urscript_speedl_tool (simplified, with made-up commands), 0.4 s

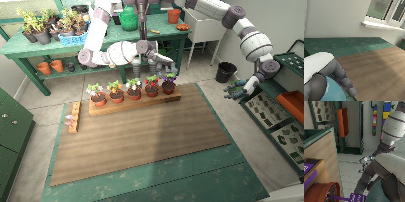R 103 577 673, 21 56 -80, 97 -2 24, 13, tips 24 34 133, 27 79 135, 9 56 78. L 457 624 585, -73 65 21, 27 0 96, 21, tips 21 -29 154, 22 -87 155, 9 -54 93. Base. Camera 733, -1 76 64, 100 1 0

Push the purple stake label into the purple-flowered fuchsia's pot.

right: speedl(in_tool([0.030, 0.000, 0.023, 0.00, 0.00, 0.00]), a=5)
right: rq_move(255)
right: set_thumb([0.000, 0.000, 0.000])
right: set_index([0.000, 0.000, 0.000])
right: set_middle([0.000, 0.000, 0.000])
left: speedl(in_tool([0.000, 0.000, 0.000, 0.00, 0.00, 0.00]), a=5)
left: rq_move(210)
left: set_thumb([0.000, 0.000, 0.000])
left: set_index([0.000, 0.000, 0.000])
left: set_middle([0.000, 0.000, 0.000])
set_base([0.000, 0.000, 0.000])
